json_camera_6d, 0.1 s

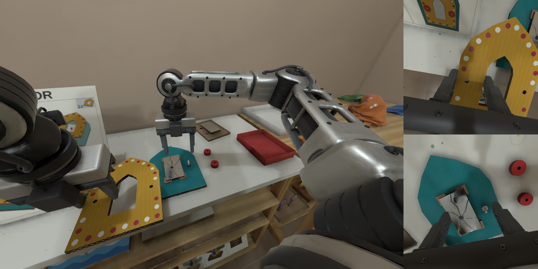R -74 49 445, 1 85 53, 99 -7 11, 72. L -203 120 261, -8 69 72, 95 -17 27, 46. Base. Head -37 32. Camera 343, 0 -85 -53
{"right": {"position": [-0.074, 0.049, 0.445], "rotation": [-0.130, -0.524, 0.842, 0.991, -0.074, 0.107], "gripper": 0.072}, "left": {"position": [-0.203, 0.120, 0.261], "rotation": [-0.307, -0.702, 0.643, 0.948, -0.170, 0.268], "gripper": 0.046}, "base": [0.000, 0.000, 0.000], "head": [-0.637, 0.553]}

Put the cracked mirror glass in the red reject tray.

{"right": {"position": [-0.098, 0.057, 0.432], "rotation": [-0.309, -0.497, 0.811, 0.951, -0.159, 0.265], "gripper": 0.072}, "left": {"position": [-0.249, 0.122, 0.245], "rotation": [-0.308, -0.699, 0.646, 0.948, -0.167, 0.271], "gripper": 0.036}, "base": [0.000, 0.000, 0.000], "head": [-0.636, 0.553]}
